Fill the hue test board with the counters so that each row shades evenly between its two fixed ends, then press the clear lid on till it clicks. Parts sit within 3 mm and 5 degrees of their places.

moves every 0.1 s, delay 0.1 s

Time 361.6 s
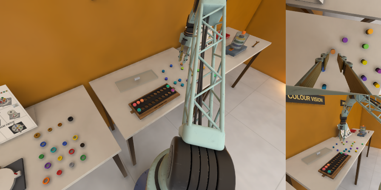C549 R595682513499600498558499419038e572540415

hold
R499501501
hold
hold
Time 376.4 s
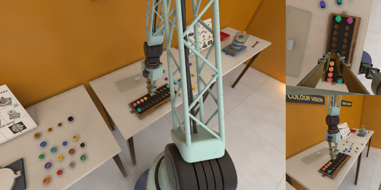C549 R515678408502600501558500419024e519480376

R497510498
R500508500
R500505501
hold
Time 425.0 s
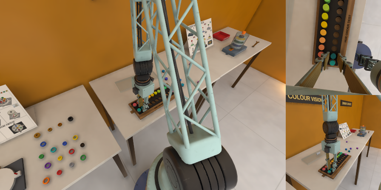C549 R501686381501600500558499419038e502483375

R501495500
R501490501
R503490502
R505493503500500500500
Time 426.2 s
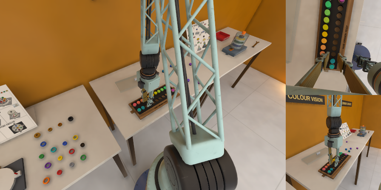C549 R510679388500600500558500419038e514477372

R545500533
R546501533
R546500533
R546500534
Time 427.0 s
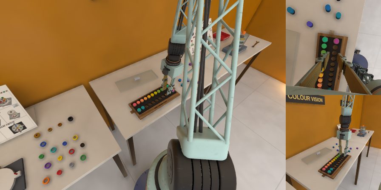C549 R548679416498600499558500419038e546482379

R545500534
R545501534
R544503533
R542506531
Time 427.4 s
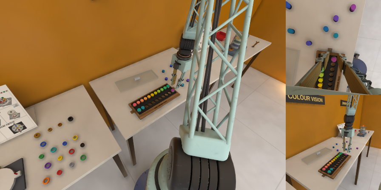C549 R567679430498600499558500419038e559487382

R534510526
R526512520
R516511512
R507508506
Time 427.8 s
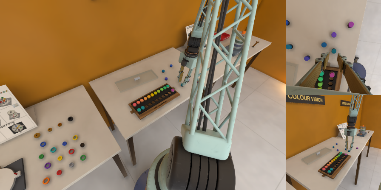C549 R581682441499600498558500419038e568494387

R501505502
hold
hold
hold
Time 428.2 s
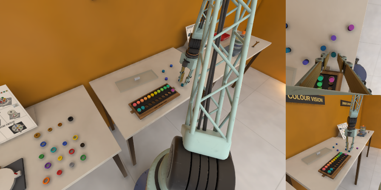C549 R583685442500600499558500419038e569496389

R500505500
R500510500500501499493
R500512500
R500509500
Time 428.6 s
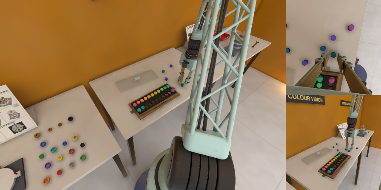C549 R583687442500600500558500418038e569498390

R501505500
hold
hold
R500500500500499500469
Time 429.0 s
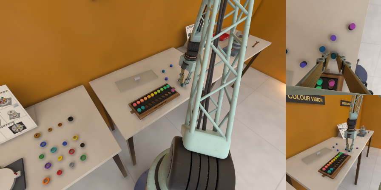C549 R583689442501600500558499418031e569499391

hold
hold
hold
R499499500
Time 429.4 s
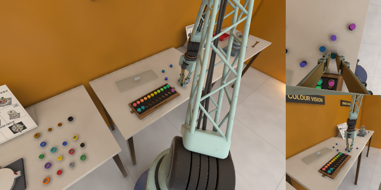C549 R583689442501600500558499419024e569499391

R499493500
R498485498
R491476492
R481473486
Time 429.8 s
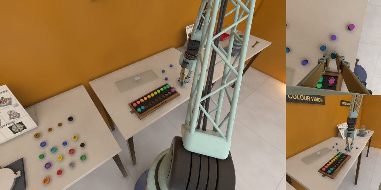C549 R583685442501600500558500419023e568497389

R468478476
R459486469
R453493466499500501500
R452498465
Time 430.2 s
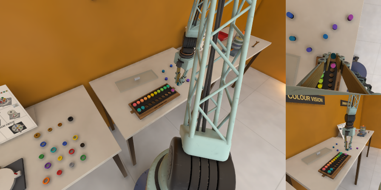C549 R569677431502600501558500419023e560487382

R453500465
R453501464
R453500464
R453501464
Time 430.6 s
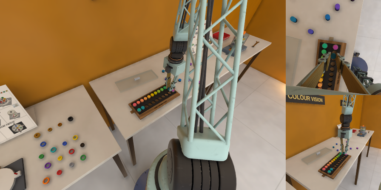C549 R549677417502600502558500419023e546481378

R454500465
R454500465
R453500465
R453501465
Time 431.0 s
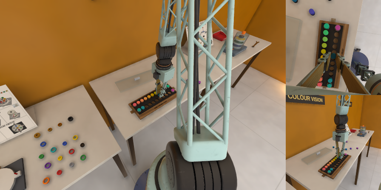C549 R529677402502600502558500419023e532477374

R456503466
R461505470
R471508477
R481510484
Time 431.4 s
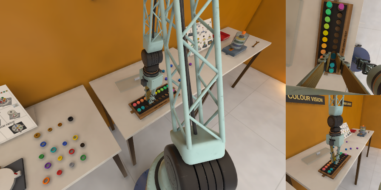C549 R511677389501600501559500419023e516476371

R491511492
R496511497
R499509499
R500506500
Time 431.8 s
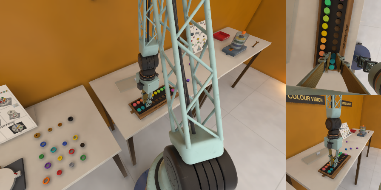C549 R507682385500600500558500419023e511479373

R500503500
R500501500
hold
hold
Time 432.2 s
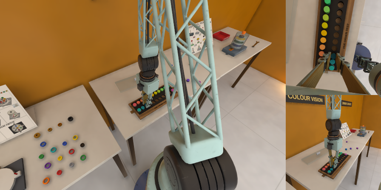C549 R508683385500600500558500419023e510481375

R500502500
R501505501
R501507501
R501508500500500500514
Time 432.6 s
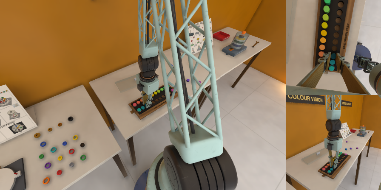C549 R508684386500600500558500419023e510481375

hold
R500501500
hold
R499499500
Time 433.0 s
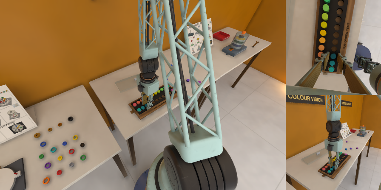C549 R508686386500600500558500419038e510483378

R499495501
R500489502
R504486509
R508485517
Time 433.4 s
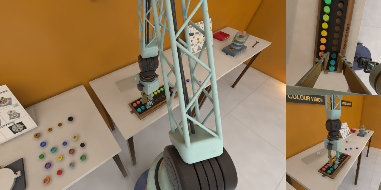C549 R508683386500600500558500419038e510481375

R512489530
R517494542
R521499551
R522501555
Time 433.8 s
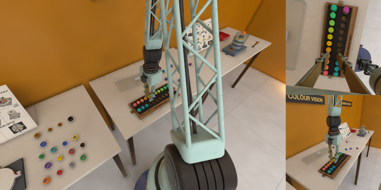C549 R514679400500600499558500419038e517479374

R522500555
R522501555
R522501555
R522500555
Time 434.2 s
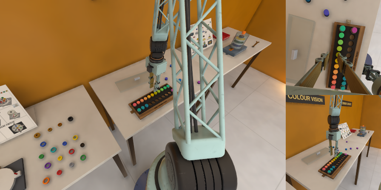C549 R523679423499600498558499419038e526484381

R522500554
R522501555
R522501555
R522501555
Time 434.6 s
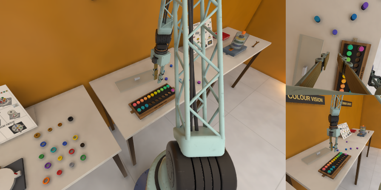C549 R532679446499600498558499419038e533491388

R522501554
R522501555
R521503554
R520506551
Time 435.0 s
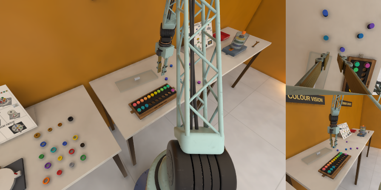C549 R541679469499600498558498419038e539501396

R517510544
R514513534
R508512521
R503510510
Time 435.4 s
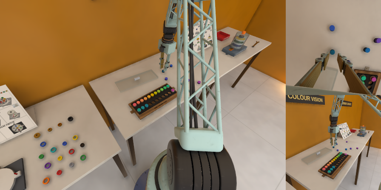C549 R548683486499600497558498419038e544513405

R501506503
hold
hold
hold
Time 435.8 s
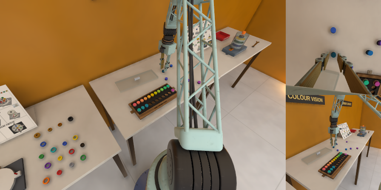C549 R548685487500600499558500419038e544515406

R499505500
R499510500500500499493
R500512501
R500509501
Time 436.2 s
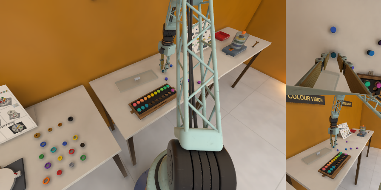C549 R548687487501600500558499419035e544516407

R500505500
hold
R500500499
R500500500501500500469
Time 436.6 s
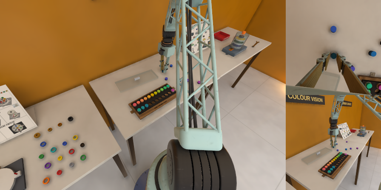C549 R548689487501600500558499419031e544518408

hold
R500500500
hold
R500499500
R500493500
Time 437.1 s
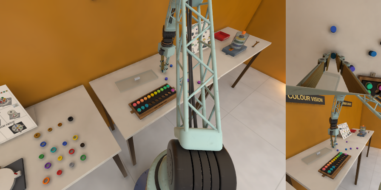C549 R548689487501600500558500419023e544517408

R499486498
R497477489
R493474478
R487476464
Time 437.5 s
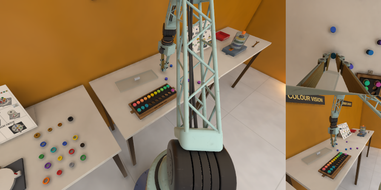C549 R547684486501600501558500419023e543513405

R483484454
R482493448
R482497446
R481500445
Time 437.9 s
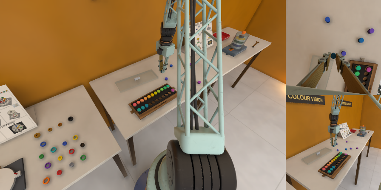C549 R541677468501600503558502419023e539498394

R480500445
R481500446
R481501446
R481501446497501501500
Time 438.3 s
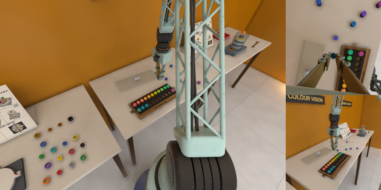C549 R533677445501600503558501419023e534489386

R482500446
R482500446497500501500
R481500446
R481500446
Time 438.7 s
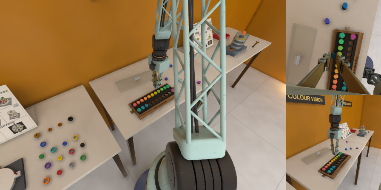C549 R525677423501600502558501418023e528482379

R481500446
R483503450
R485505456
R489508467
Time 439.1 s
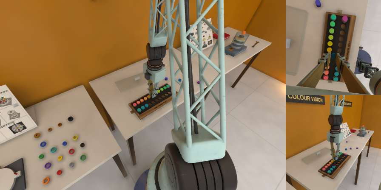C549 R518677401501600502558501418023e521477373

R493509478
R497510489
R499510497
R500508500
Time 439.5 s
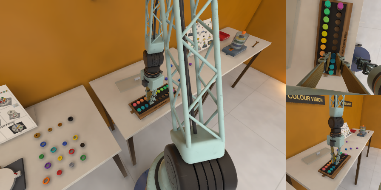C549 R514680390500600500558500418023e517479374

R500505501
R500502500
R500501500
hold
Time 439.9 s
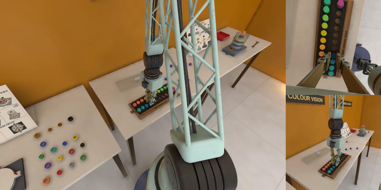C549 R514683390500600500558500418023e516481376

hold
R500502500
R500504500
R501507500
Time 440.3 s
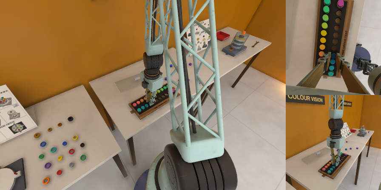C549 R514683390500600500558500418023e516481377

R501508500500500500514
R500505501
hold
hold
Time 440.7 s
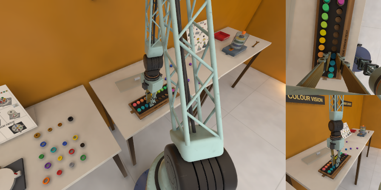C549 R514686390500600500558500418029e516484379

R500499500
R500495500
R501490501
R506486506
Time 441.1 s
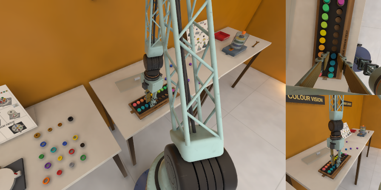C549 R514685390500600500558500418038e516483378

R512485512
R522489522
R531495531
R538499538
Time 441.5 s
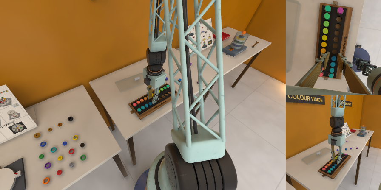C549 R519679395500600500558500418038e522479375

R541500540
R541499541501500499500
R541500541
R541501541
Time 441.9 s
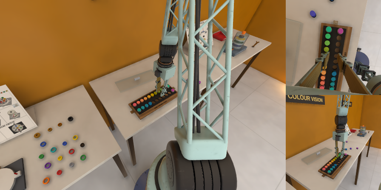C549 R535679412499600499558500419038e536481378

R542501541
R542500541
R541500541
R541501541
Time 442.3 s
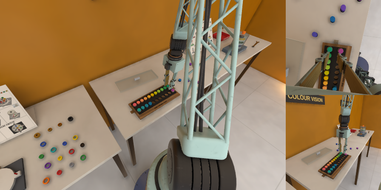C549 R552679429499600498558499419038e549486383

R541501541
R540503540
R538506538
R532510532
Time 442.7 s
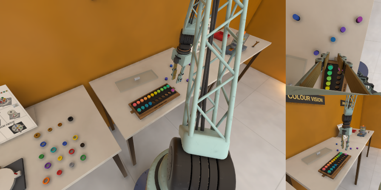C549 R569679446499600498558499419038e559493388

R525512525
R515512515
R507510507
R502506502
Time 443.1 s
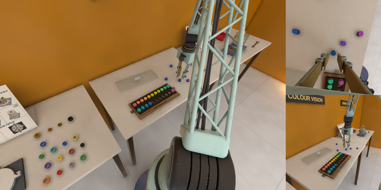C549 R580683456499600498558499419038e566501393

hold
hold
hold
R499505500
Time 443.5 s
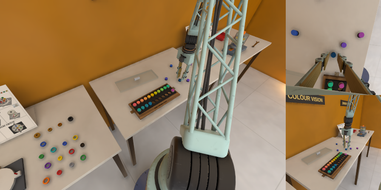C549 R581685457500600500558500419038e566502394

R500510500500500500493
R500512501
R500510501
hold
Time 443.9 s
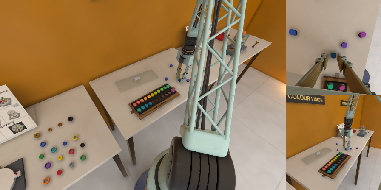C549 R581688457500600500558500418032e566504395

hold
hold
R500500499500500500469
hold
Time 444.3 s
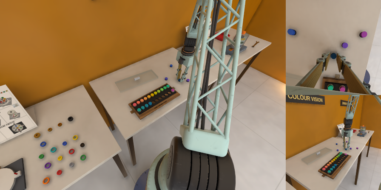C549 R581689457500600500558500419031e566505396

hold
hold
R500499500
R500494500
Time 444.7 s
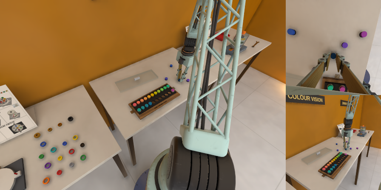C549 R581689457500600500558500418023e566505396

R499487499
R493478493
R485474486
R475476475
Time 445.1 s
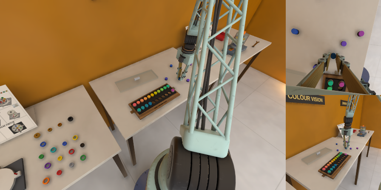C549 R579683455500600500558500418023e565501393

R468484467
R463492462
R462497460
R462500460
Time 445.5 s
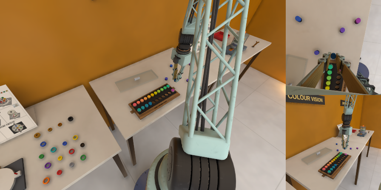C549 R565677441501600502558501418023e557489385

R462501459
R461500460
R461500460
R462500460
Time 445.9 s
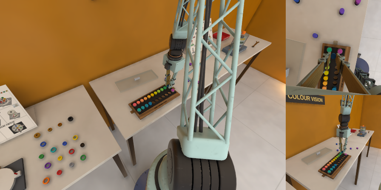C549 R549677424501600501558500418023e546483380

R462500460
R461501460
R462501461
R466503464
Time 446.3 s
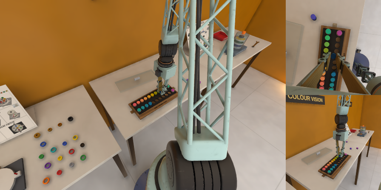C549 R533677407501600501558500418023e534479376

R471505469
R479508477
R486509485
R493510493
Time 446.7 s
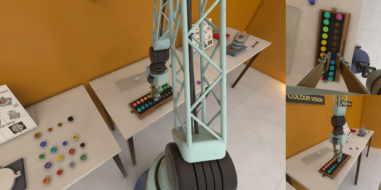C549 R522679396501600501558500419023e524478374

R498510499
R500507501
R500505500
hold
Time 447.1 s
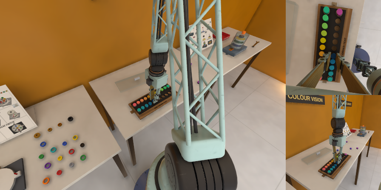C549 R521682395500600499558499419023e523481377

R500501500
hold
hold
R501502500
R501505500
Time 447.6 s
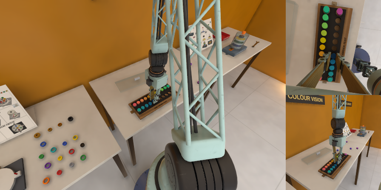C549 R521683395500600500558500418023e523481378

R500507500
R500508500500500500514
hold
R500502500
